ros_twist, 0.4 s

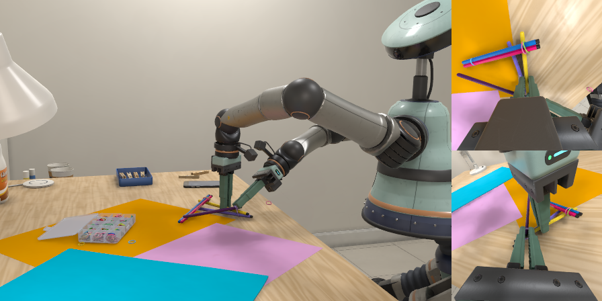R 417 343 36, 32 80 -51, 81 -51 -30, 6. L 458 345 25, 3 0 -100, -10 -99 0, 7. Camera -229 1531 417, 49 -85 -17, -87 -50 0

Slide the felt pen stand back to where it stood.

right_twist: {linear: {x: -0.016, y: -0.004, z: 0.000}, angular: {x: -0.20, y: 0.08, z: 0.17}}
right_gripper: {position: 0.000}
left_twist: {linear: {x: 0.000, y: 0.000, z: 0.000}, angular: {x: 0.00, y: 0.00, z: 0.00}}
left_gripper: {position: 0.000}
